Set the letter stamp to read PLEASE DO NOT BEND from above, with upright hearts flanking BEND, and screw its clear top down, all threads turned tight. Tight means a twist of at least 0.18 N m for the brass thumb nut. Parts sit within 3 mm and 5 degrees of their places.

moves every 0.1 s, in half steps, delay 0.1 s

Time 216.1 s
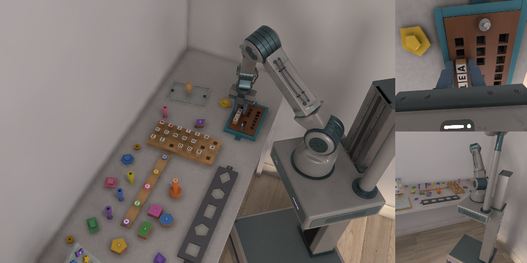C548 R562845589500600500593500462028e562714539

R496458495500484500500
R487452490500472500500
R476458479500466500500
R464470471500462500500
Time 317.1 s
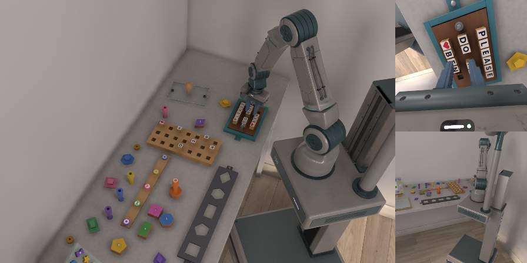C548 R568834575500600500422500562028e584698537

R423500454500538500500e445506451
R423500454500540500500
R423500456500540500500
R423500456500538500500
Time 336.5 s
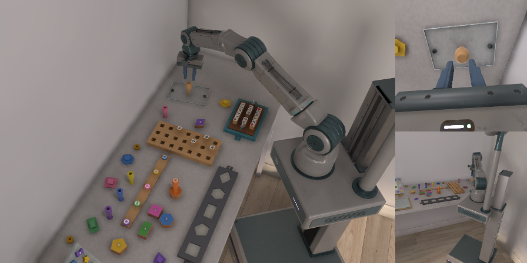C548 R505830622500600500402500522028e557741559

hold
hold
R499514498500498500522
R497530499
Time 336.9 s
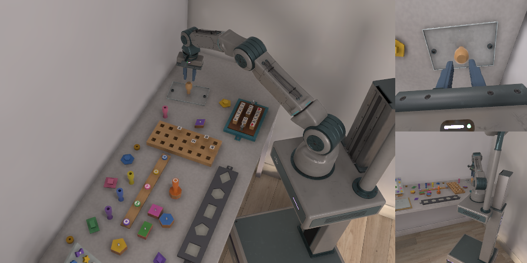C548 R504832622500600500402500521049e557741559

R499552498
R499562498
R499554498
R498534501
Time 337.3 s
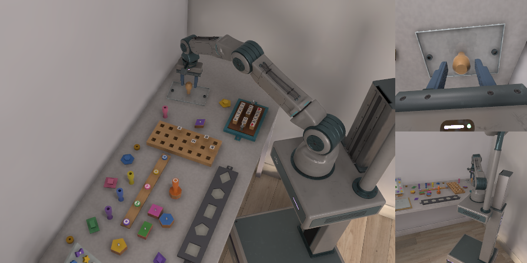C548 R504843622500600500402500521050e555747561

R500516500
hold
hold
hold
R500498500500500500460
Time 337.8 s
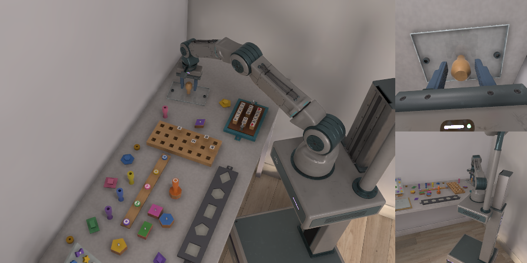C548 R504845622500600500402500521050e555748561

R500498500500500500460
R500500500500500500461
hold
R500492500
R500480500
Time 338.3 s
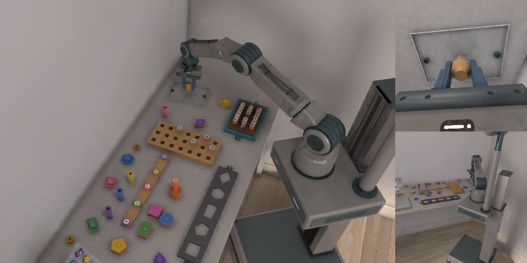C548 R504845622500600500402500521032e555748561

R500458500
R500432500
R503420497500506500500
R510422494500516500500
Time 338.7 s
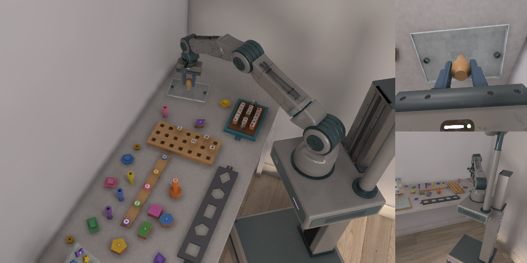C548 R504834622500600500402500522032e557741559

R523442486500526500500
R538462478500534500500
R551478471499538498500
R556488468500540500500e511444463
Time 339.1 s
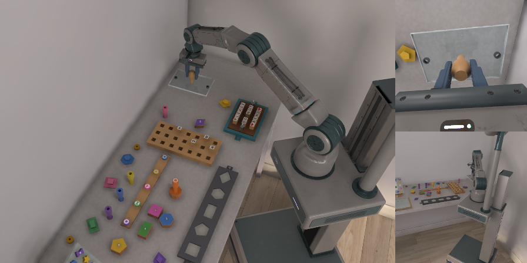C548 R510824618499600500409500541032e560729554

R555494466502540499500e511450463
R555496466502540499500e515454468
R556496468499540498500e515458472
R558498468499540498500e515462472
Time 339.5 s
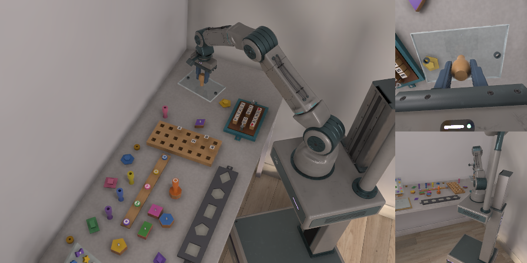C548 R522823611500600501425499566032e563719547

R555500466500540500500e515464472
R555498465500538500500
R555496466500540500500
R555498466500540500500
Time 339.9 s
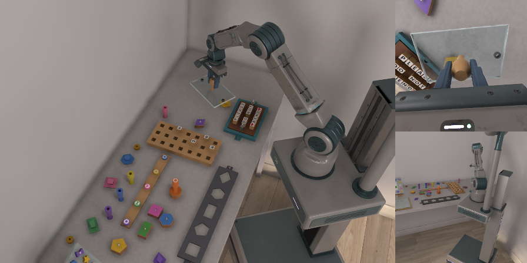C548 R534823604500600500447500585032e567711541

R555498466500540500500
R558498468499540498500
R555498466499540498500
R555498466500538500500
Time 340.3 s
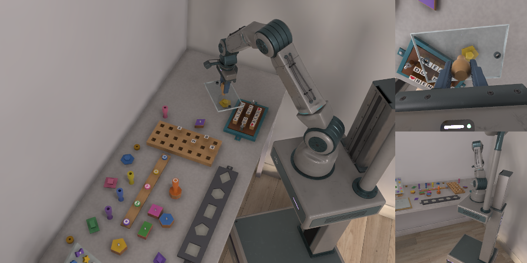C548 R547823596500600500478500598032e570705536

R555498466500538500500
R555498466500540500500
R555500466500540500500
R555500466500540500500
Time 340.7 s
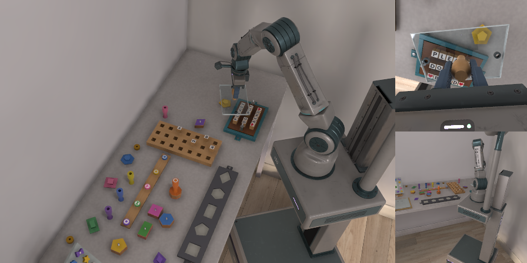C548 R559823589500600501507499600032e575700531

R556504468500540500500
R554510467500540500500
R541518474497532499500
R523524486497518499500
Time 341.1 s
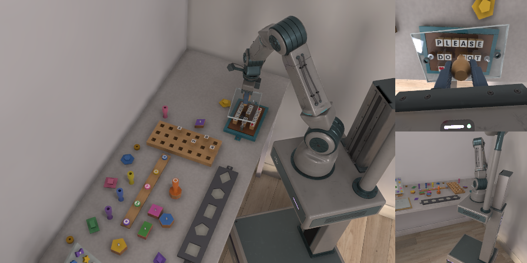C548 R569825583500600500532500595032e578698529

R507522497500508500500
hold
hold
hold
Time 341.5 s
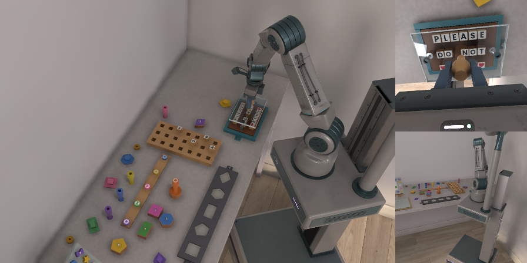C548 R570828582500600500538500593032e577699531

hold
R500500500
R502502499
R502506499
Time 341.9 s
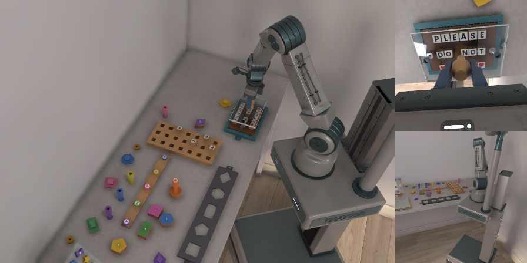C548 R570829582500600500538500593032e577699531

R500508500
R499510498
R499510498
R502510499
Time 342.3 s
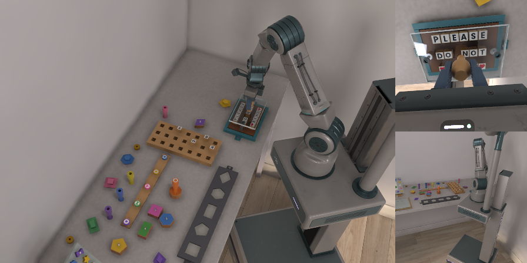C548 R570831582500600500538500593032e576700532

R500510500
R500510500e492508506
R500510500e492508506
R500510500e494508507
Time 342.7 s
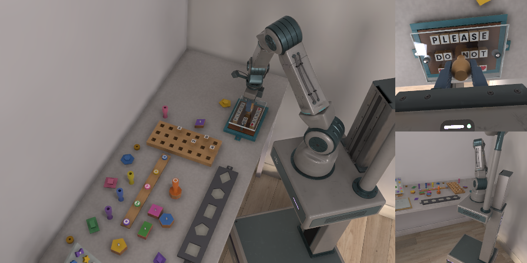C548 R570834582500600500538500593032e575701534

R500510500e497506508
Re498504505
hold
R500500500500500500500
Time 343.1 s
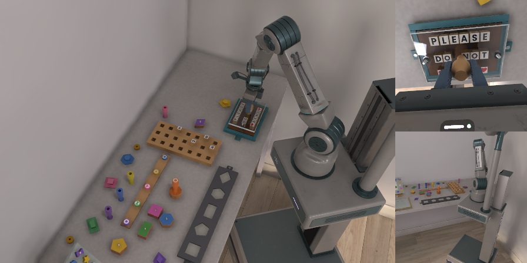C548 R570835582500600500538500593032e574702535

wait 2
R500500500500498500512
hold
R502500499500500500500
hold
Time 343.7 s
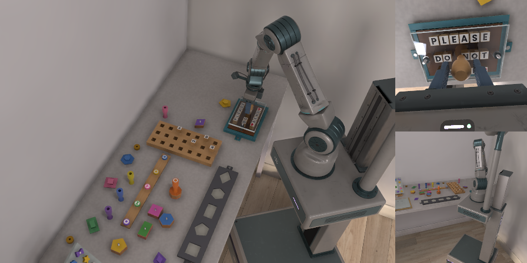C548 R570835582500600500537500593044e575702535

R500498500
R500488500
R497472499
R497446497500498500500
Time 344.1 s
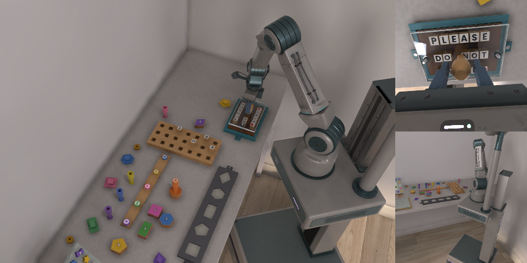C548 R570833582500600500537500593044e575701533

R485432495500496500500
R449448482500488500500
R415472468500482500500
R396492458499478498500
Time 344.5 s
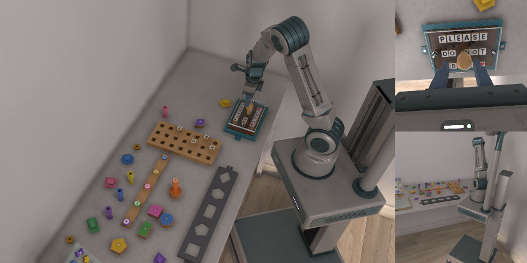C548 R563822579499600500532501595044e577696524

R395498459499478498500
R395500459500478500500e458518467
R395500461501478502500e460520467
R395502459500478500500
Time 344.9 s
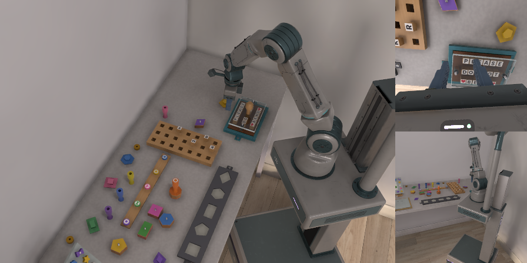C548 R541821571500600500516500599044e568700517

R395500459500478500500
R395500461500478500500
R397500460500478500500
R395500459501478502500
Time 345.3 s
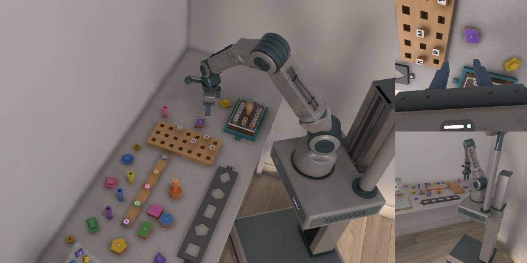C548 R516821561501600500498500600044e560705512

R395502459501478502500
R397502460500478500500
R395500461498478501500
R395500461498478501500
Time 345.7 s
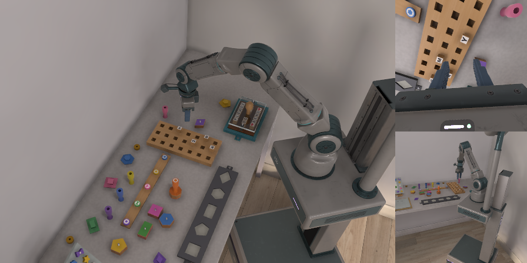C548 R497821554501600500484500599044e551713509

R397500460501478502500e455552486
R396502458501478502500e453558485
R395502459501478502500
R396510463500478500500
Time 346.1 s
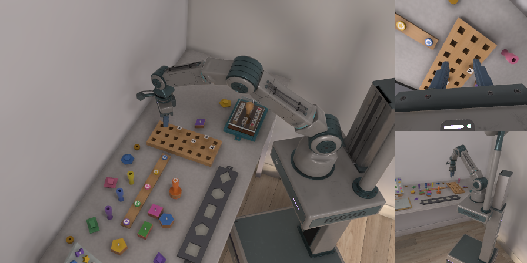C548 R474821545500600500468500595044e541726507

R402524462500478500500
R417550467501478502500
R436574476501480502500
R465586488498484501500
